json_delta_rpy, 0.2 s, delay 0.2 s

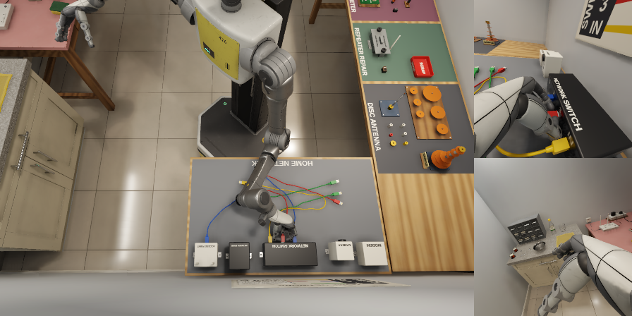R 491 -338 435, 65 42 -63, 48 -87 -8, 104, tips 9 -10 133, 25 112 135, 7 113 135, -11 113 131. L 409 664 35, 46 49 -74, 74 -67 2, 5, tips 17 -36 122, 18 -67 123, 7 -48 67, -11 -46 61. Base. Camera 614 567 1277, -25 -22 -94, -71 71 2

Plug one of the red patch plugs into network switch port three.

{"left": {"position": {"x": -8.9, "y": -8.8, "z": -2.0}, "grip": 0.13, "thumb": {"thumb_x": -0.1, "thumb_y": 1.7, "thumb_z": -0.4}}}
